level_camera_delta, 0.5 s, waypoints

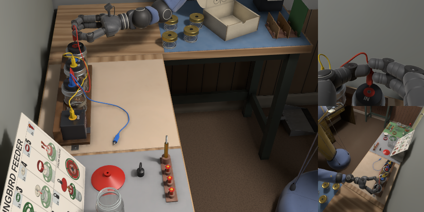R -304 755 1258, -93 3 -36, -36 1 93, 0, tips 0 -13 159, 15 4 160, -15 14 160. Camera 953, 1 66 75, 100 -1 0

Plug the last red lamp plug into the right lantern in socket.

R499509500t500507496i500497498m500495498
